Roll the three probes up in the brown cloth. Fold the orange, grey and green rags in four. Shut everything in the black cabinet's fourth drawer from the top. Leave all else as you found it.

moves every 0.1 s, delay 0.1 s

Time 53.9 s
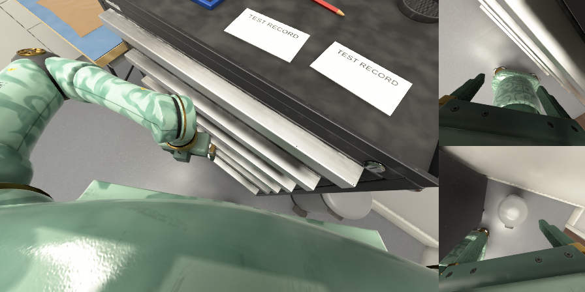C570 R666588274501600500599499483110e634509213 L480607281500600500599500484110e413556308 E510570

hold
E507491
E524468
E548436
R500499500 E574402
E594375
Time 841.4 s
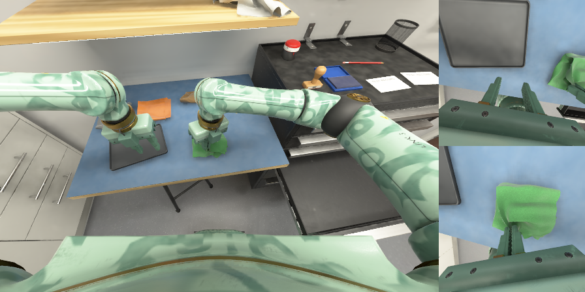C558 R489609317483599498582515556003e568557303 L445599308506600501598494518044e379524278 E500558

R504495504506489504500 L508501500
R504496505506489504500 L510502501
R504496505506488504500 L512502501
R504496505506488504500 L513502501
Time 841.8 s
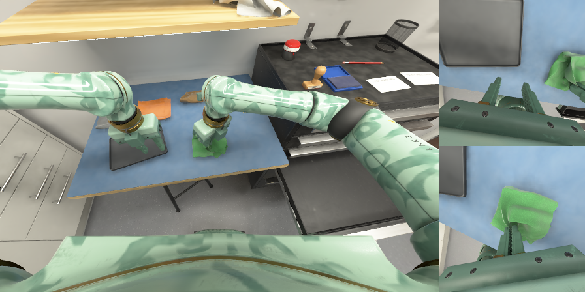C558 R491607319478597502570514570003e573558302 L448600309506600501598494517044e382524281 E500558

R504496505505489504500 L513502501e512496511
R504496505505489504500 L514502501
R504497506506489504500 L515502502
R504498506506489505500 L515503502
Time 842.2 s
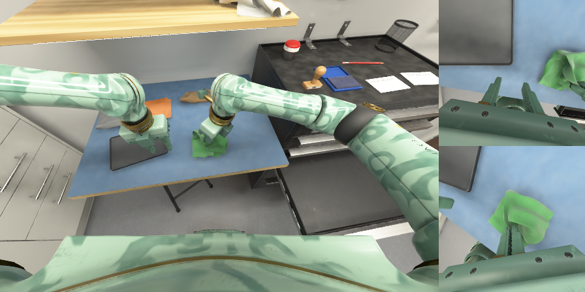C558 R492606322471596506555512582003e577561300 L454601310506600501598494517044e386524286 E500558

R504497506506488505500 L515503502
R504497507505488504500 L516504501
R503498507505489504500 L518504502
R503498508504489505500 L519505502
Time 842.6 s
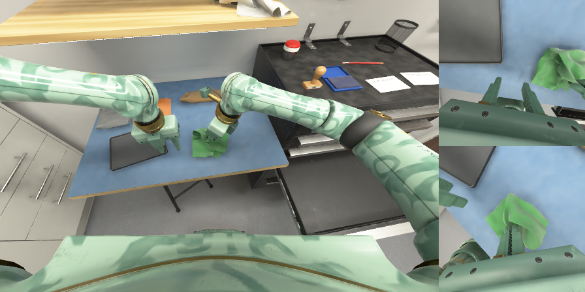C558 R494605325464593508539508592003e581563298 L460603311506600501598494517044e392524291 E500558

R503498509504489505500 L520506502
R503498509504489505500 L521507503
R503499509504488505500 L522507503
R503499510504489505500 L523507503
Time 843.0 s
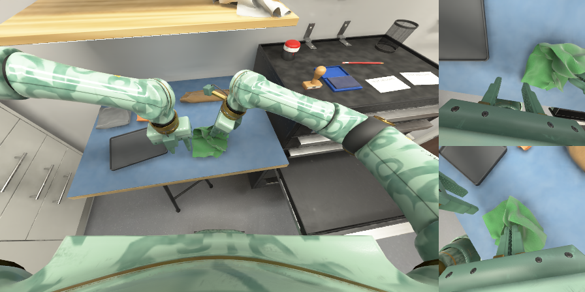C558 R495604328456590507524504597003e584566296 L469606312506600501598494517044e400525296 E500558

R502499508504491504500 L519506502
R501498506503494503500 L514504501
L507502500
R500500500500499501500
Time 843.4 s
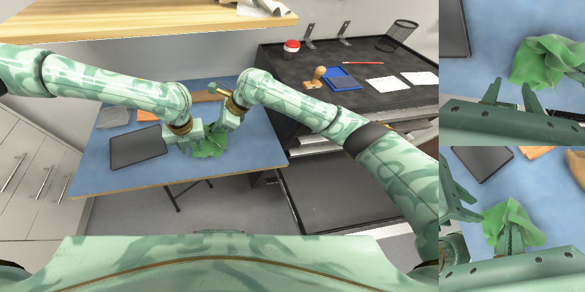C558 R496604332450587505510500600003e585568294 L477609313506600501598494518044e408527300 E500558

hold
R500499500
hold
hold
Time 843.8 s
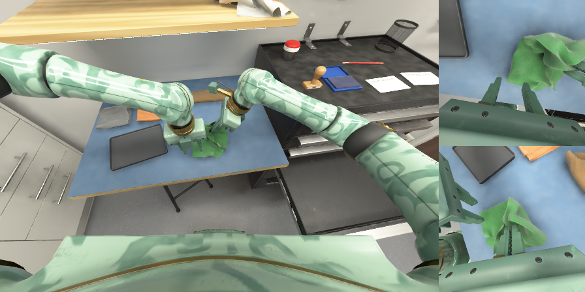C558 R496604332450586504509500600003e586568294 L477609313506600501598494518044e408527301 E500558

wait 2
L501502501
L501505502500500500497
L501508502
L501511501
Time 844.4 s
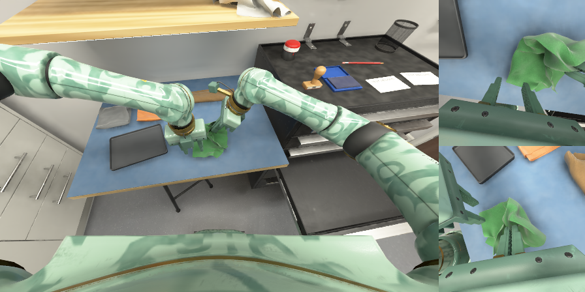C558 R496604332450586504509500600003e586568294 L478610314506600501598494517041e409528301 E500558

L501512500
L501512500
L500509500
L500506500
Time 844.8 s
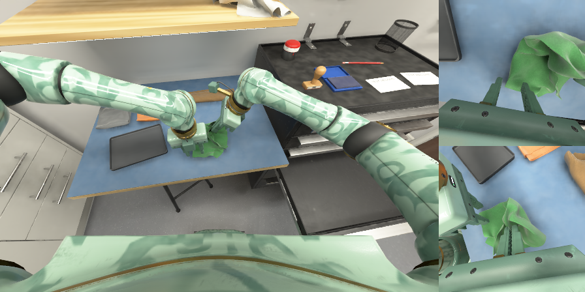C558 R496604332450586504509500600003e586568294 L478615314506600501598494517041e410532302 E500558

L500504499
L500501499
hold
hold
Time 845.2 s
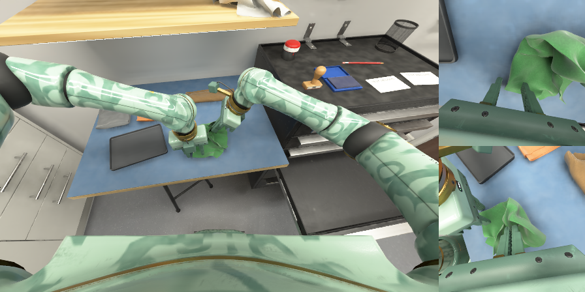C558 R496604332450586504509500600003e586568294 L478617314506600501598494517041e410533302 E500558

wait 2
L500500500
L500501500
L500502499
L500502499
L500502499
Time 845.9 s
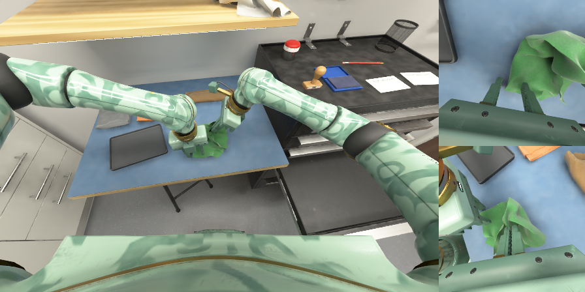C558 R496604332450586504509500600003e586568294 L478618314506600501598494517041e410533302 E500558

L500502500
hold
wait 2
L501502500500501500495
L502502500500501499500
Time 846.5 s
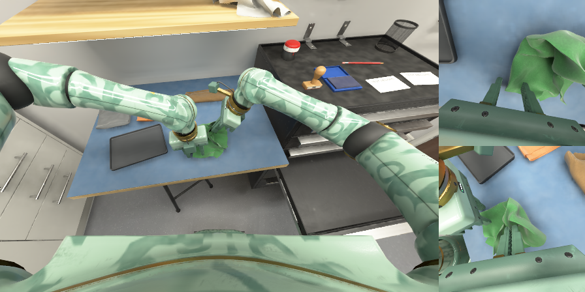C558 R496604332450586504509500600003e586568294 L478618314506600501598494517041e410534302 E500558

L504501500501500498492
L504501500501500498500
L504501500500500498494
L505501501500500497500
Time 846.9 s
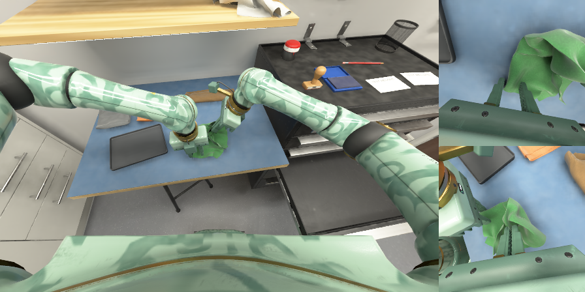C558 R496604332450586504509500600003e586568294 L479618314507600502598493517025e410534302 E500558

L504501501500500498495
L504501501501500498500
L504501500501500498495
L504501500500500497500
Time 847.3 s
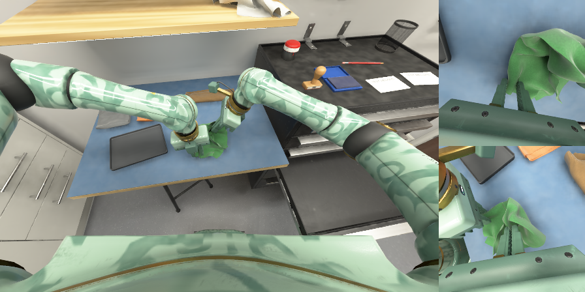C558 R496604332450586504509500600003e586568294 L480618315509600502598491517017e410534302 E500558

L503501500500500497495
L503501500
L503501500501500498493
L504501500500500498493
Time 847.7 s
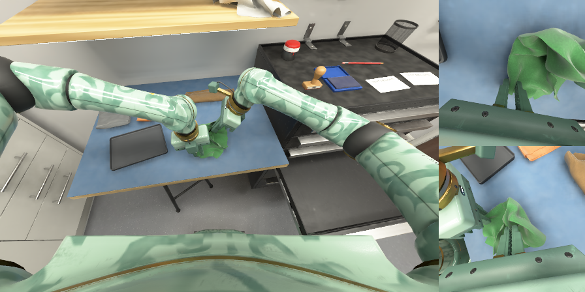C558 R496604332450586504509500600003e586568295 L481618315512599502598488517011e410535302 E500558

L503501500500500499495
L502501501500500500495
L501501500500500500495
L501501500
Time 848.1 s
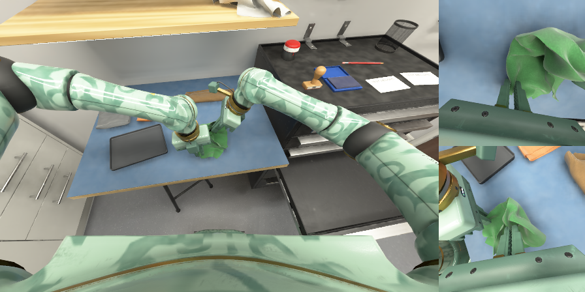C558 R496604332450586504509500600003e586568294 L482618315512599502598487517010e410535302 E500558

hold
hold
L501502500
hold
hold
L501501500
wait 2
R501497499500499499500 L500497500501503500500
R502494499500499498500 L499493500501507501500
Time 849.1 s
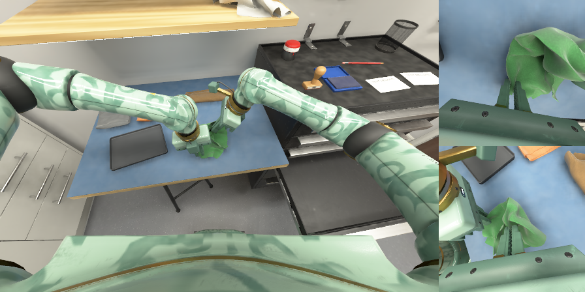C558 R496604332450586504509500600003e586568294 L482618315513599502598487517010e410535302 E500558

R503491499500499498500 L497487499502510501500
R504489499500498497500 L495482498502512502500
R505487498500498497500 L494481499502513502500
R505488498500498497500 L495481499502513502500
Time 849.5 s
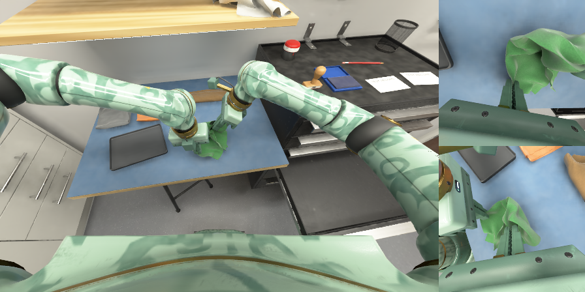C558 R498600332453588503506500600003e586565296 L481612315511599503599489501003e409532301 E500558

R505489499500498497500 L495483499502513503500
R505490498500498497500 L494484499502513503500
R506490498500498497500 L493485499502514502500
R506491498500498497500 L493486499502514500500
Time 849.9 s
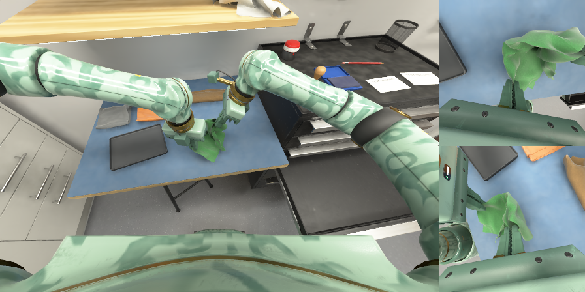C558 R500595331456590502504500600003e586560298 L478605314508600504598493481003e407527300 E500558

R506491498500498497500 L494486499502513500500
R505491498500498497500 L493487500502513500500
R506491498500498497500 L493488500501513500500
R506492497500498497500 L492488500501514500500
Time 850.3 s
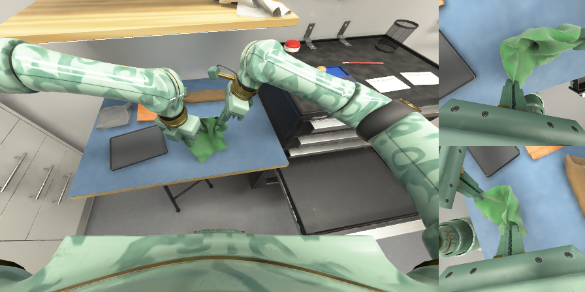C558 R502591331460592501501499600003e587556299 L475599314510599506592493462003e403525298 E500558

R506492497500498497500 L492488501502514500500
R506492497500498497500 L492488501502513500500
R506492497500498497500 L492488501502513500500
R506492497500498497500 L492489501502513500500
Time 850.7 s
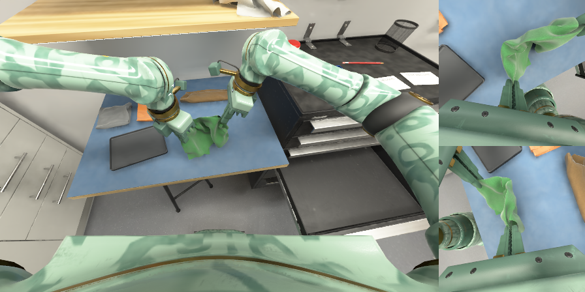C558 R505588330464593500498499600003e588552299 L472594315511599506583494444003e398523295 E500558

R506493497499498497500 L492490501502514500500
R506493497500498497500 L492490501502514500500
R506493497500498497500 L493489501502513499500
R506493497500498497500 L494489501502513499500
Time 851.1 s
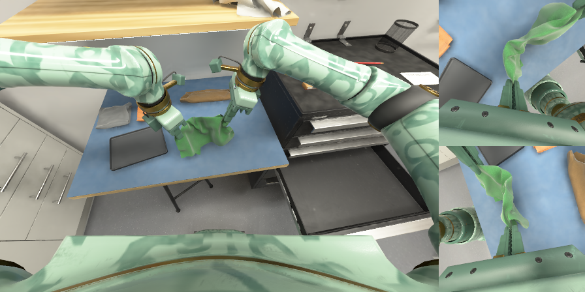C558 R507585328468595499495500600003e589549300 L468590315513599507569496428003e394523292 E500558

R505493497500499497500 L494490501501514499500
R505493497500499497500 L494491501501514500500
R505493497500498497500 L494491502501513499500
R505493497500498498500 L494490502502513499500
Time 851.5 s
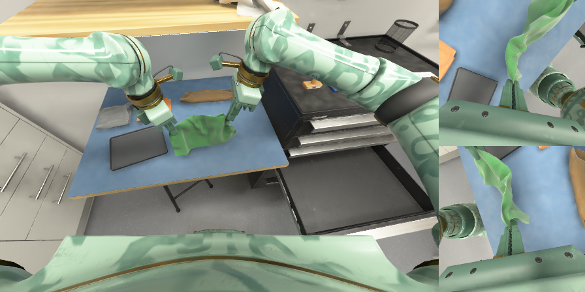C558 R510582327472596498493500600003e589545300 L466586316515599506553497415003e390523289 E500558

R505493497500499498500 L495490502502513499500
R505494497500499498500 L495490502501514499500
R505495496500498497500e499497501 L495491502501514499500
R505494497501498497500 L495492502501513499500
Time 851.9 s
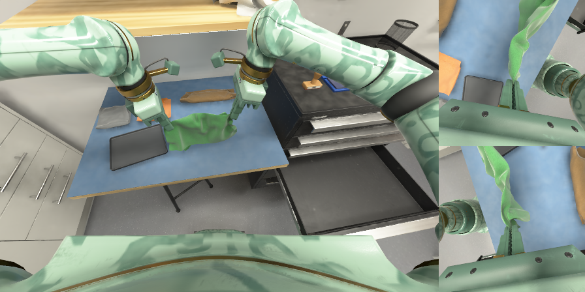C558 R512580326475597498491500600003e590542301 L463581317518598504535498406003e388523287 E500558

R504494496500498498500 L495492502501513499500
R504494497500499498500 L495492502501513499500
R504496497500499498500 L496494502501511499500
R503497498 L497496501501508499500
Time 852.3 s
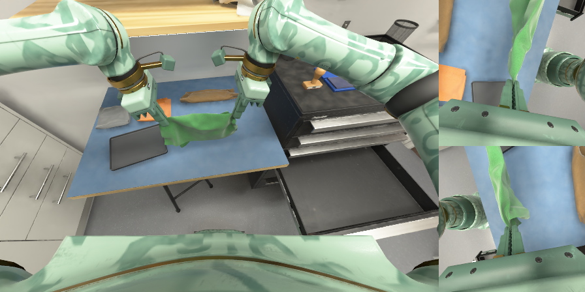C558 R513577325479598498488500599003e590540301 L461578318520598502517499401003e386524285 E500558

R502498499500499499500 L499497500
hold
hold
hold
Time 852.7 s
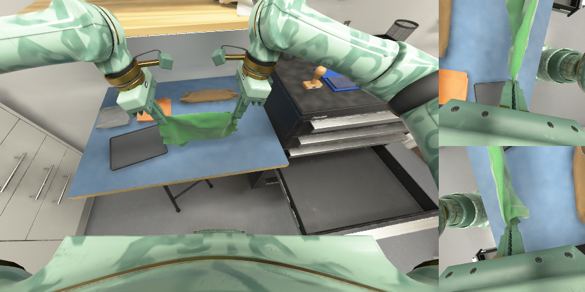C558 R514577325480598497487500599003e591539301 L461577318521598502511499401003e385524285 E500558

hold
hold
hold
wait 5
R500499506503500501500 L501500506503500501500
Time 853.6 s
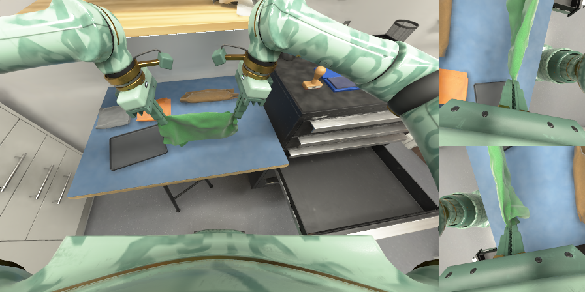C558 R514577325480598497487500599003e591539301 L461577318521598502512499401003e385524285 E500558

R501499513505500501500 L502500514505500501500
R503501521508500501500 L503500521508500501500
R504502526510500501500 L504501524510500501500
R504502525511500502500 L504502523511499501500
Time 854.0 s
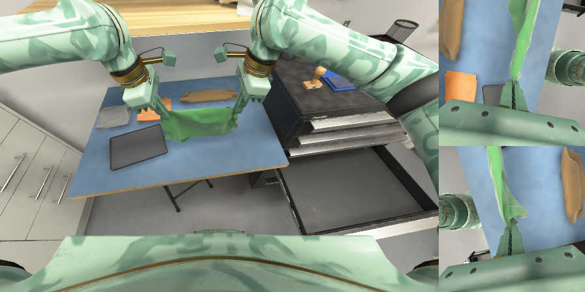C558 R515577331479598506487492599003e591541301 L462578325520598510512508401003e387525286 E500558

R504502523511500502500 L504502521511499502500
R503503519511500502500 L504502517512499502500
R502504516511499502500 L503503514512499501500
R502504511511499502500 L502504509511499501500
